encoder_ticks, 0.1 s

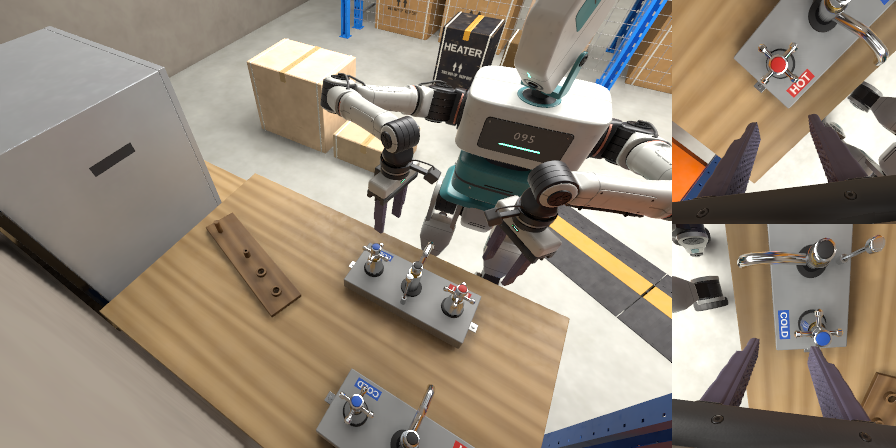R joints 112 52 -92 104 -73 101 162, 432 -248 198, 1 0 -100, 95 -32 1, 60. L joints 108 14 -88 80 -74 99 -157, 469 27 204, 1 0 -100, -72 -70 -1, 60. Torso joints 340. Base. Camera 985 -118 870, -56 -28 -78, -42 91 -3
3326,2642,998,3235,1217,3195,3896,60,3280,2203,1046,2962,1208,3171,257,60,340,0,0,2048

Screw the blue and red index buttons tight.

3351,2677,1011,3324,1257,3210,3873,60,3289,2269,1058,3054,1229,3182,288,60,340,0,0,2048
